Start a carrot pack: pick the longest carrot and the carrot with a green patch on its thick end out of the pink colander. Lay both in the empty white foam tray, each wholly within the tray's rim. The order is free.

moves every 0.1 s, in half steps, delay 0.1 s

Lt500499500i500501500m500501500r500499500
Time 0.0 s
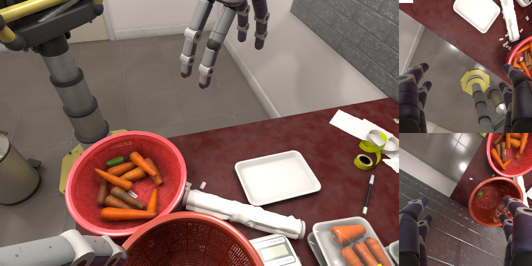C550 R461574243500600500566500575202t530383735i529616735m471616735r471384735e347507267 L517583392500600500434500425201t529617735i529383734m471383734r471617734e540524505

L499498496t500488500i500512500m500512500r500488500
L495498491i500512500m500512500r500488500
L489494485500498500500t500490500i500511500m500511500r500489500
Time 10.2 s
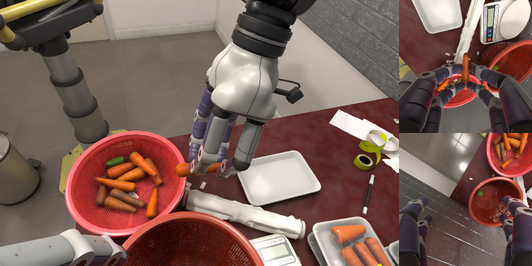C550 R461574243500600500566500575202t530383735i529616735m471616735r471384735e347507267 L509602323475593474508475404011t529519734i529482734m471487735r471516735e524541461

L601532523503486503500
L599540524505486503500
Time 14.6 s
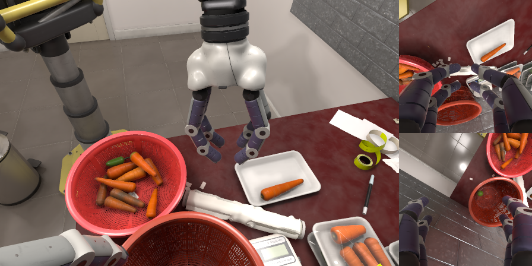C550 R461574243500600500566500575202t530383735i529616735m471616735r471384735e347507267 L515606336515594471598481490027t529527734i529474734m471473734r471527734e530528475

L453490502504464499500
L454492500504464499500
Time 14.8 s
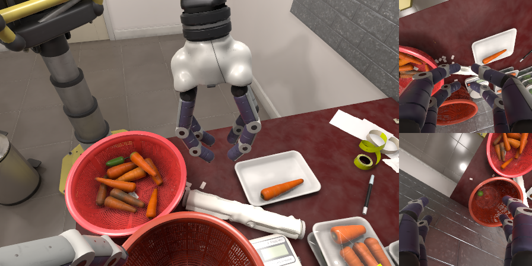C550 R461574243500600500566500575202t530383735i529616735m471616735r471384735e347507267 L510605336520594474598481503027t529527734i529474734m471473734r471527734e527525471

L451494498504464499500
L447496497504466499500
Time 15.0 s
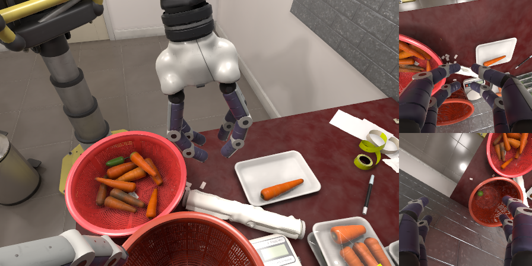C550 R461574243500600500566500575202t530383735i529616735m471616735r471384735e347507267 L507605336522595477597480514027t529527734i529474734m471473734r471527734e526523469

L441498499504464499500
L439504500503462497500
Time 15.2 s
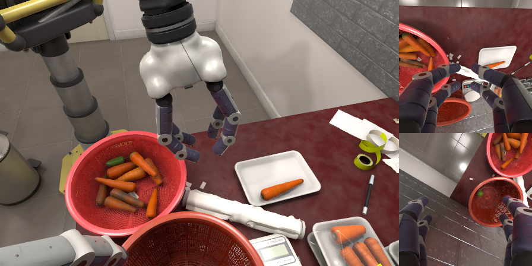C550 R461574243500600500566500575202t530383735i529616735m471616735r471384735e347507267 L501604336526595481594480527027t529527734i529474734m471473734r471527734e522521464

L437508498503464497500
L432512498502464499500
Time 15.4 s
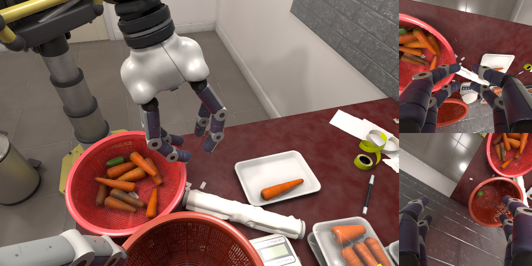C550 R461574243500600500566500575202t530383735i529616735m471616735r471384735e347507267 L493605337530594486588478543027t529527734i529474734m471473734r471527734e516519455

L435518499502468499500
L441522499502472499500
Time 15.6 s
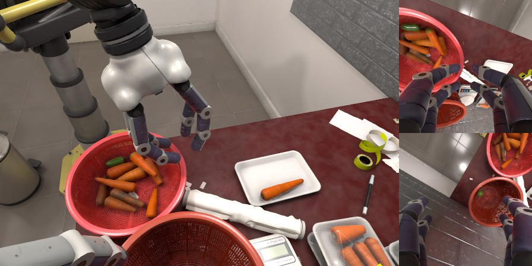C550 R461574243500600500566500575202t530383735i529616735m471616735r471384735e347507267 L487606337532594490583478552027t529527734i529474734m471473734r471527734e513519453

L454520500502480499500
L466514500502486499500
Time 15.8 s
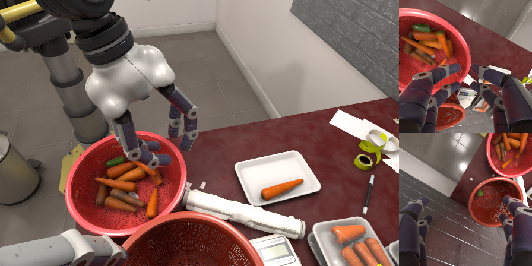C550 R461574243500600500566500575202t530383735i529616735m471616735r471384735e347507267 L481609337533594494576477561027t529527734i529474734m471473734r471527734e508520446

L484508501
hold
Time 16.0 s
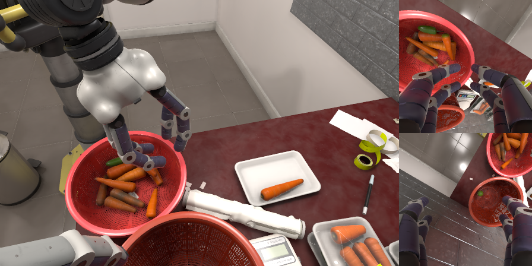C550 R461574243500600500566500575202t530383735i529616735m471616735r471384735e347507267 L478610337534594496574476563027t529527734i529474734m471473734r471527734e506520444

hold
hold
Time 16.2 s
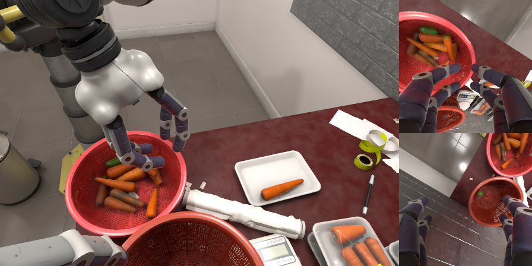C550 R461574243500600500566500575202t530383735i529616735m471616735r471384735e347507267 L478610337534594495574476563027t529527734i529474734m471473734r471527734e506520444

L494514500
L485532498498500499500
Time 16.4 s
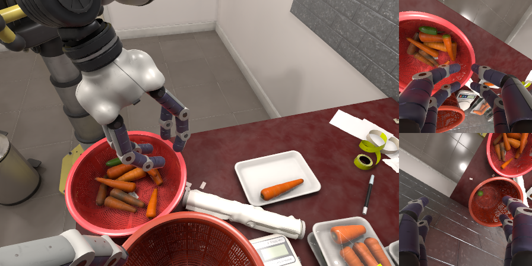C550 R461574243500600500566500575202t530383735i529616735m471616735r471384735e347507267 L478610337534594495574477563027t529527734i529474734m471473734r471527734e506520444

L477554494497500497500
L474566491497500497500
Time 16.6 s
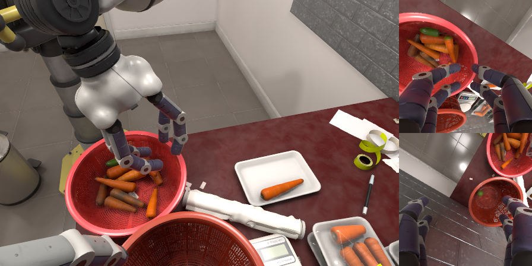C550 R461574243500600500566500575202t530383735i529616735m471616735r471384735e347507267 L476616337534594494574477563027t529527734i529474734m471473734r471527734e505523443

L477568486498500499500
L482558482
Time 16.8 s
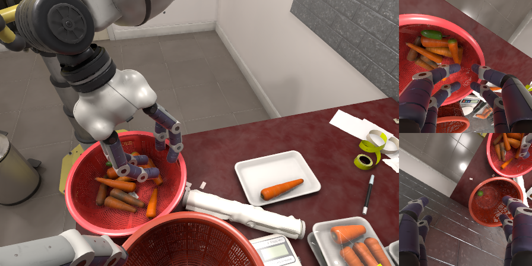C550 R461574243500600500566500575202t530383735i529616735m471616735r471384735e347507267 L474622336535593494574476563027t529527734i529474734m471473734r471527734e505525441

L489546485
L492534488
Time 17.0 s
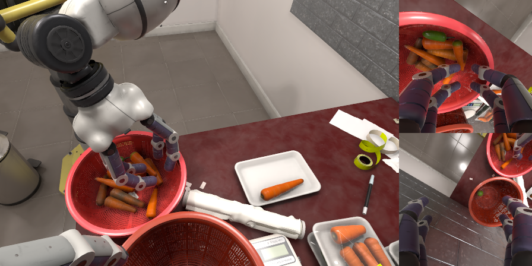C550 R461574243500600500566500575202t530383735i529616735m471616735r471384735e347507267 L472629333535593494574476563027t529527734i529474734m471473734r471527734e502530438

L495528489
L495524491
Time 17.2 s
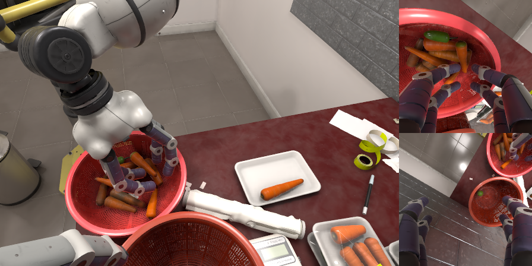C550 R461574243500600500566500575202t530383735i529616735m471616735r471384735e347507267 L471631332535593494574476563027t529527734i529474734m471473734r471527734e502531437

hold
L500502500
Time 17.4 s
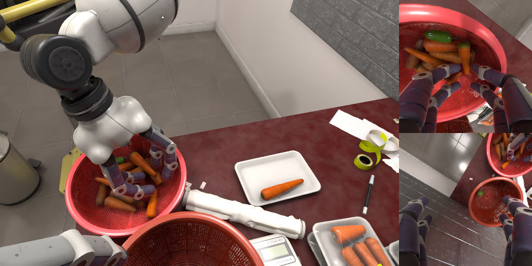C550 R461574243500600500566500575202t530383735i529616735m471616735r471384735e347507267 L471634331535593494574476563027t529527734i529474734m471473734r471527734e501533436

L500498500
Lt500496500i500504500m500504500r500495500
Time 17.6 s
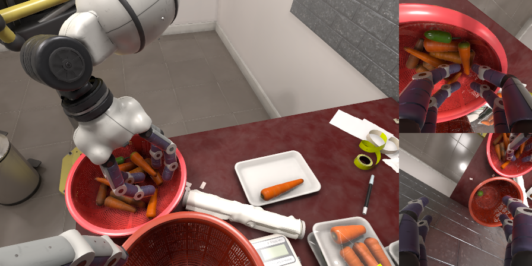C550 R461574243500600500566500575202t530383735i529616735m471616735r471384735e347507267 L471634332535593494574477563027t529527734i529474734m471473734r471527734e501533436

hold
Lt500496500m500504500r500495500
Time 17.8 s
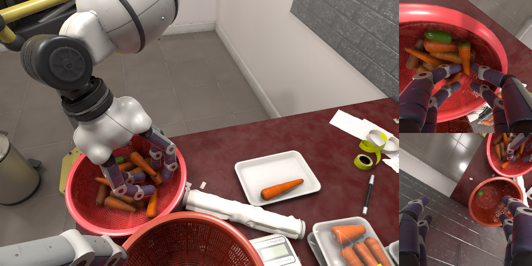C550 R461574243500600500566500575202t530383735i529616735m471616735r471384735e347507267 L471634331535593493574477563024t529525734i529475734m471475734r471525735e501533436

Lt500496500i500504500m500505500r500495500
Lt500496500r500495500
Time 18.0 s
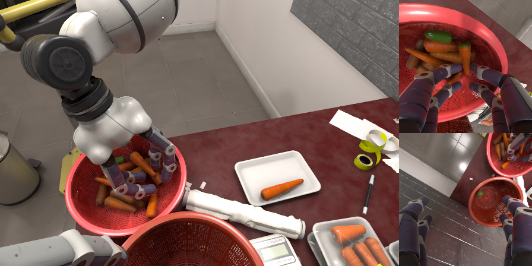C550 R461574243500600500566500575202t530383735i529616735m471616735r471384735e347507267 L471634331535593493574477563018t529522734i529478734m471478734r471521735e501533436

Lt500496500i500504500m500505500r500495500
Lt500496500i500504500m500505500r500495500
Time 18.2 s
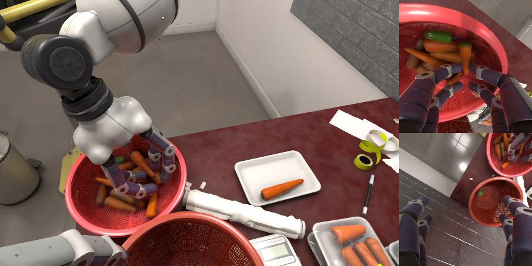C550 R461574243500600500566500575202t530383735i529616735m471616735r471384735e347507267 L471634331535593493574477563015t529520734i529480734m471480734r471519735e501533436

Lt500501500i500499500m500505500r500495500
Li500499500m500505500r500495500
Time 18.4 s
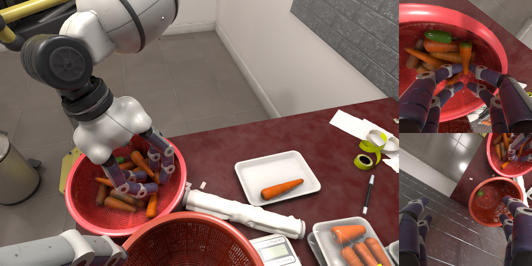C550 R461574243500600500566500575202t530383735i529616735m471616735r471384735e347507267 L471634331535593493574477563013t529519735i529480735m471483734r471516735e501533436

Lm500505500r500495500
Lm500505500r500495500
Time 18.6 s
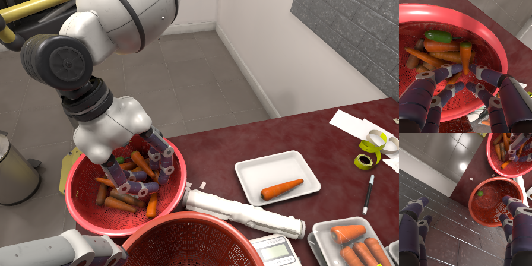C550 R461574243500600500566500575202t530383735i529616735m471616735r471384735e347507267 L471634331535593493574477563016t529521734i529479734m471487735r471512735e501533436

Lt500499500i500501500m500501500r500499500
Lt500491497i500513496m500512495r500488495
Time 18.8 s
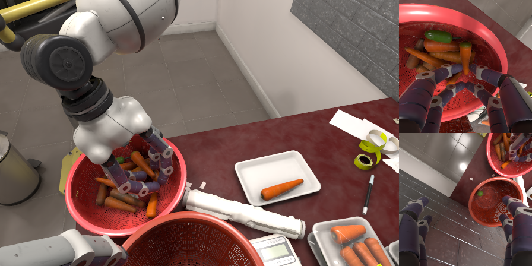C550 R461574243500600500566500575202t530383735i529616735m471616735r471384735e347507267 L471634331535593493574477563016t529521734i529479734m471488735r471511735e501533436

Lt500496500i500504500m500503499r500498499
Lt500498499i500503499m500505498r500495498
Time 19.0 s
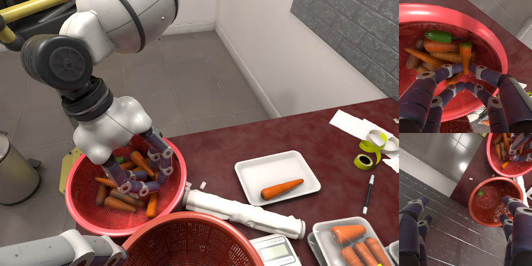C550 R461574243500600500566500575202t530383735i529616735m471616735r471384735e347507267 L471634331535593493574477563011t529519734i529482734m471489734r471510735e501533436

Lt500490496i500515494m500516493r500483493
Lt500482491i500527487m500528486r500472485
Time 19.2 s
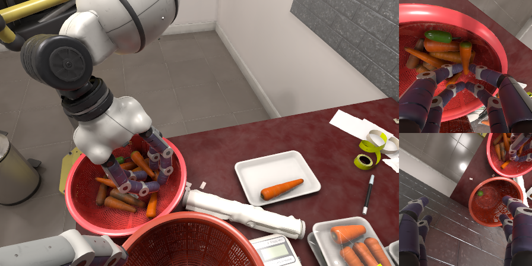C550 R461574243500600500566500575202t530383735i529616735m471616735r471384735e347507267 L471634331535593493574477563012t529519734i529481735m471489735r471511735e501533436

Lt500479490i500530485m500532483r500468483
Li500530486
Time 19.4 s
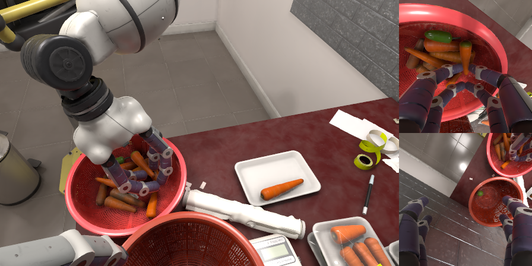C550 R461574243500600500566500575202t530383735i529616735m471616735r471384735e347507267 L471634331535593493574477563010t529518733i529482734m471490734r471509734e501533436

hold
Lm500531484
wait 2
L504490505
L505478509
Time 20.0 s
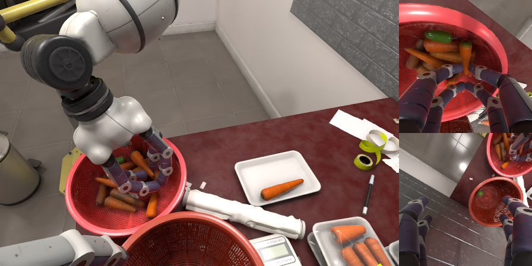C550 R461574243500600500566500575202t530383735i529616735m471616735r471384735e347507267 L471634332535593493574477563009t529518733i529482734m471490734r471509734e501533437

L506464513e508472512
L509456514
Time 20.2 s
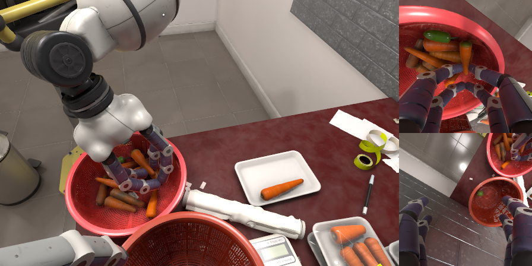C550 R461574243500600500566500575202t530383735i529616735m471616735r471384735e347507267 L471631333535593493574477563009t529518733i529482734m471490734r471509734e502530438

L508440512
L505430509
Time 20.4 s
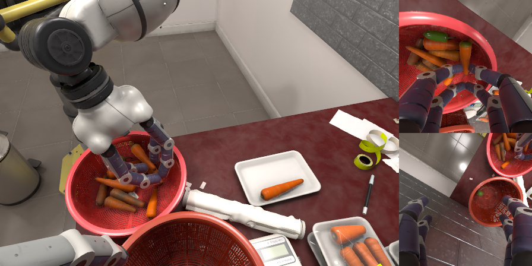C550 R461574243500600500566500575202t530383735i529616735m471616735r471384735e347507267 L472625334535593493574477563009t529517733i529482734m471490734r471509734e504526440

L501430504
L502442499
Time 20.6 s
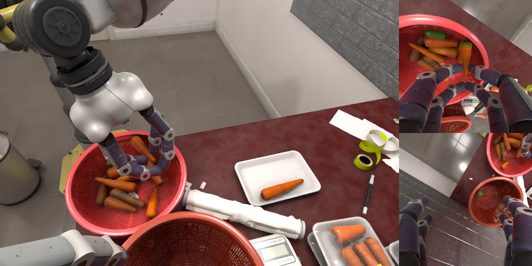C550 R461574243500600500566500575202t530383735i529616735m471616735r471384735e347507267 L473617335535593492574477563009t529518733i529482734m471490734r471509734e504522441

L502458499
L500472500
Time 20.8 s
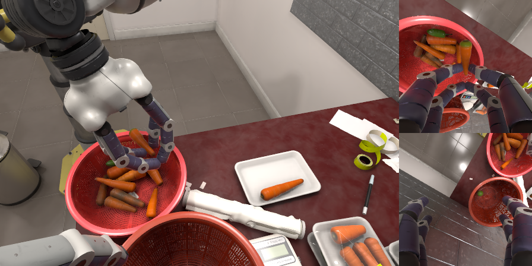C550 R461574243500600500566500575202t530383735i529616735m471616735r471384735e347507267 L473612335535593493574477563009t529518733i529482734m471490734r471509734e504520442

L500484500
hold
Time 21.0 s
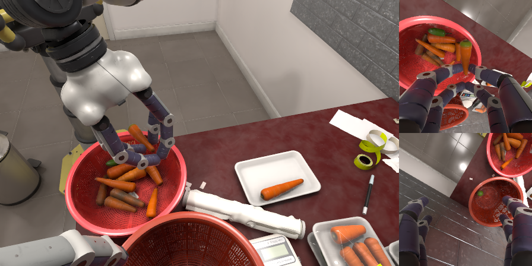C550 R461574243500600500566500575202t530383735i529616735m471616735r471384735e347507267 L473609335535594493574477563009t529518733i529482734m471490734r471509734e503519442

hold
hold
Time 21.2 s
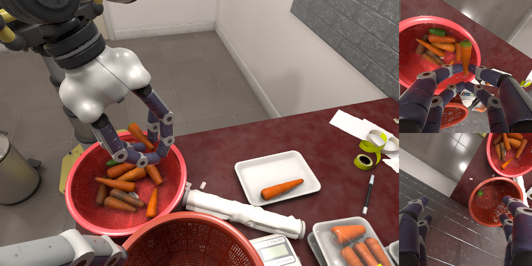C550 R461574243500600500566500575202t530383735i529616735m471616735r471384735e347507267 L473609335535593493574477563009t529518733i529482734m471490734r471509734e503519442

L511498501500504500500
L526496503500510500500
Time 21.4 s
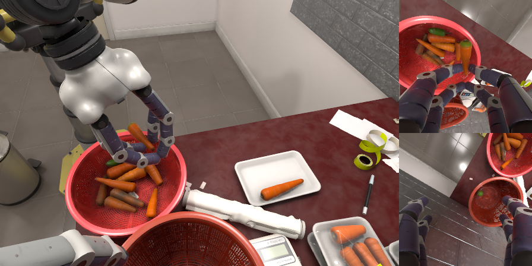C550 R461574243500600500566500575202t530383735i529616735m471616735r471384735e347507267 L473609335535593493574477563009t529518733i529482734m471490734r471509734e504518442

L543494504501518502500
L551494503502526506500
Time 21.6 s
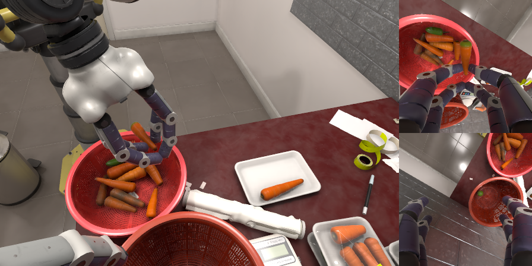C550 R461574243500600500566500575202t530383735i529616735m471616735r471384735e347507267 L476608335535593492577477559009t529518733i529482734m471490734r471509734e507518445

L557492503502530506500
L560494505502534506500
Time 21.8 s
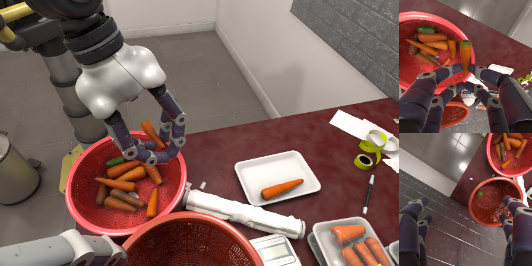C550 R461574243500600500566500575202t530383735i529616735m471616735r471384735e347507267 L482607335532594489583478550009t529518733i529482734m471490734r471509734e511519450

L556496504500536506500
L550498506500534506500
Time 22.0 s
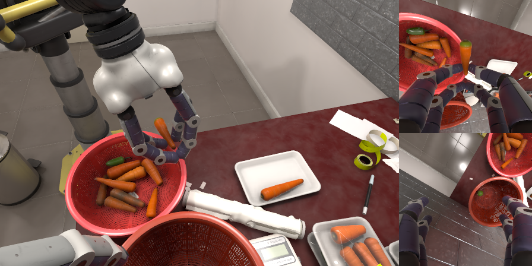C550 R461574243500600500566500575202t530383735i529616735m471616735r471384735e347507267 L487607335529595487588479542009t529518733i529482734m471490734r471509734e514520453

L545500505501534504500
L543500504501534504500
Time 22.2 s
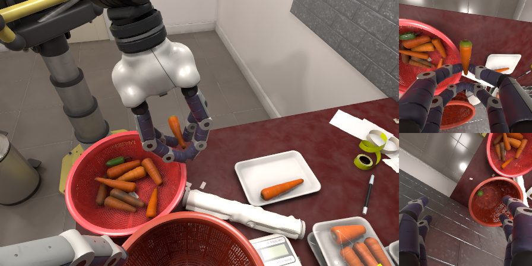C550 R461574243500600500566500575202t530383735i529616735m471616735r471384735e347507267 L492607336525595483594481529009t529518733i529482734m471490734r471509734e518522458

L545502503501534504500
L543502504501534504500
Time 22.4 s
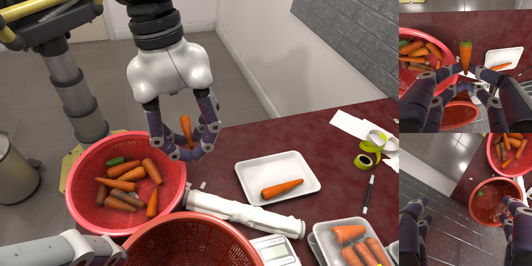C550 R461574243500600500566500575202t530383735i529616735m471616735r471384735e347507267 L498607336520596480598482513009t529518733i529482734m471490734r471509734e523524464

L542504502502534506500
L545506503499534504500
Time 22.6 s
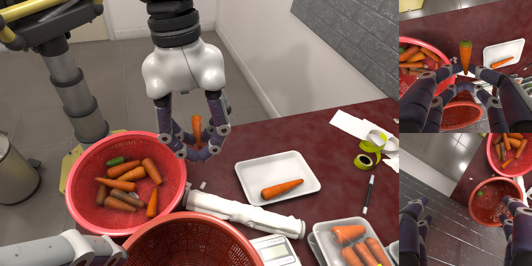C550 R461574243500600500566500575202t530383735i529616735m471616735r471384735e347507267 L502607336516596479599484500009t529518733i529482734m471490734r471509734e526527467

L551510503499534504500
L553512503501534504500
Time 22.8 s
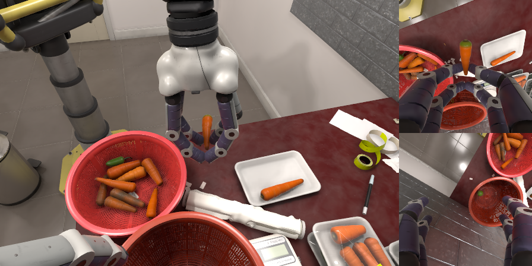C550 R461574243500600500566500575202t530383735i529616735m471616735r471384735e347507267 L507608336511597477598486487009t529518733i529482734m471490734r471509734e528530470

L551514501501534504500
L549516502501534504500
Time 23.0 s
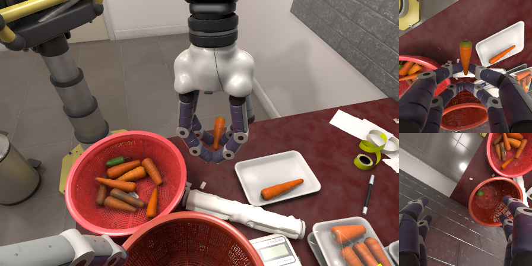C550 R461574243500600500566500575202t530383735i529616735m471616735r471384735e347507267 L511609337507597477597488477009t529518733i529482734m471490734r471509734e529531471

L547520502501534504500
L545522503501534504500
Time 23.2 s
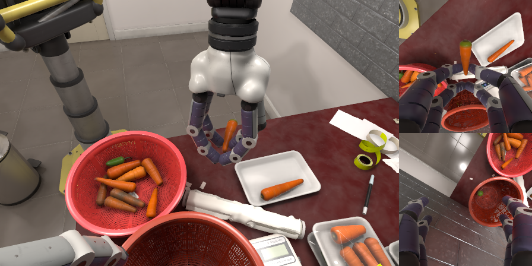C550 R461574243500600500566500575202t530383735i529616735m471616735r471384735e347507267 L517611337500597477592491461009t529518733i529482734m471490734r471509734e530536473

L544526501499534504500
L544528501499534502500
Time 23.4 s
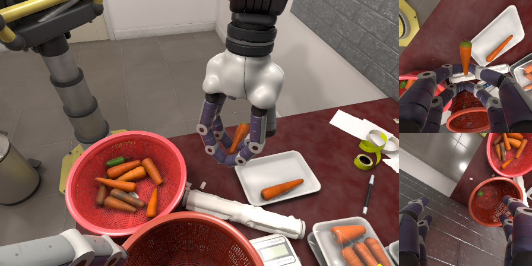C550 R461574243500600500566500575202t530383735i529616735m471616735r471384735e347507267 L522614337495598478586493449009t529518733i529482734m471490734r471509734e531539473

L544528501501534502500
L542530500501534502500
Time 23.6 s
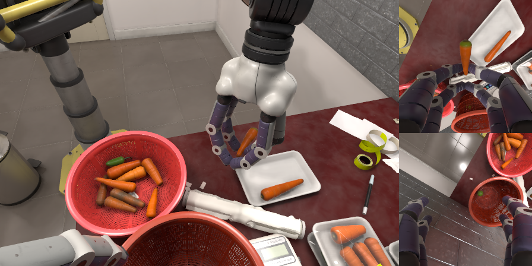C550 R461574243500600500566500575202t530383735i529616735m471616735r471384735e347507267 L527617337491597479578494438009t529518733i529482734m471490734r471509734e530543472

L542532500501534502500
L546534500501532502500
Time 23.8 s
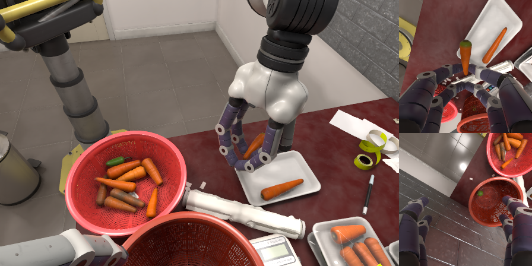C550 R461574243500600500566500575202t530383735i529616735m471616735r471384735e347507267 L530619337487597481572496430009t529518733i529482734m471490734r471509734e530544471

L546534500502534501500
L542536500502534501500
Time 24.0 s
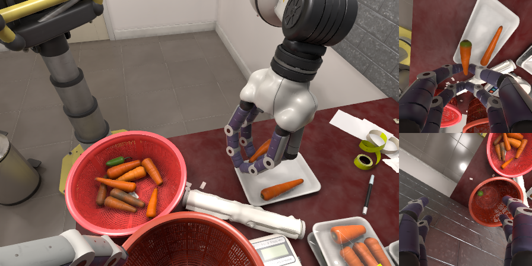C550 R461574243500600500566500575202t530383735i529616735m471616735r471384735e347507267 L534623337483597483562498422009t529518733i529482734m471490734r471509734e528547467

L535542500500530500500
L531546499500526500500
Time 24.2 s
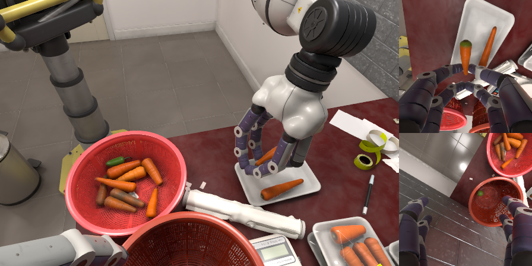C550 R461574243500600500566500575202t530383735i529616735m471616735r471384735e347507267 L540628338477597487548500412009t529518733i529482734m471490734r471509734e523551460

L518544499501518498500
L506540498501512498500
